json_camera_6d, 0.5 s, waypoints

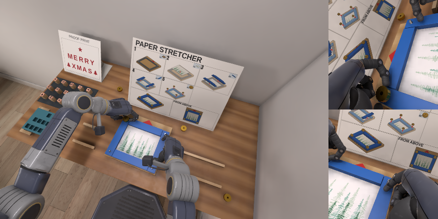R -18 155 622, -44 28 85, 35 -82 45, 48, tips 16 3 124, 15 89 124, 6 43 74, -10 40 66, -22 39 59. L -167 43 689, -4 47 88, -90 38 -24, 9, tips 3 -30 107, 31 -63 108, 6 -45 69, -10 -42 61, -21 -40 56. Base. Camera 1470, 4 -47 -88
{"right": {"position": [-0.018, 0.155, 0.622], "rotation": [-0.827, -0.497, -0.262, 0.351, -0.821, 0.451], "gripper": 0.048, "thumb": [0.016, 0.003, 0.124], "index": [0.015, 0.089, 0.124], "middle": [0.006, 0.043, 0.074], "ring": [-0.010, 0.040, 0.066], "little": [-0.022, 0.039, 0.059]}, "left": {"position": [-0.167, 0.043, 0.689], "rotation": [0.443, 0.801, -0.402, -0.896, 0.375, -0.239], "gripper": 0.009, "thumb": [0.003, -0.030, 0.107], "index": [0.031, -0.063, 0.108], "middle": [0.006, -0.045, 0.069], "ring": [-0.010, -0.042, 0.061], "little": [-0.021, -0.040, 0.056]}, "base": [0.000, 0.000, 0.000]}

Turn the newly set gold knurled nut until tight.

{"right": {"position": [-0.019, 0.163, 0.628], "rotation": [-0.831, -0.496, -0.253, 0.349, -0.818, 0.458], "gripper": 0.047, "thumb": [0.013, 0.003, 0.123], "index": [0.014, 0.087, 0.125], "middle": [0.006, 0.043, 0.075], "ring": [-0.010, 0.040, 0.066], "little": [-0.022, 0.039, 0.060]}, "left": {"position": [-0.166, 0.044, 0.689], "rotation": [0.443, 0.800, -0.405, -0.896, 0.379, -0.231], "gripper": 0.013, "thumb": [0.019, -0.029, 0.106], "index": [0.018, -0.064, 0.108], "middle": [0.006, -0.045, 0.068], "ring": [-0.010, -0.042, 0.061], "little": [-0.021, -0.040, 0.055]}, "base": [0.000, 0.000, 0.000]}
